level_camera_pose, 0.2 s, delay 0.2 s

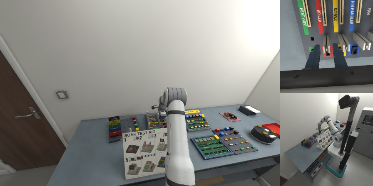R 207 684 681, 1 100 0, -6 0 100, 26. Base. Camera 791, 0 49 87, 100 0 0
R552671420501600500494500600026 B500500500

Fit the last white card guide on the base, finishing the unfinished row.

R537664415501600500490501600026
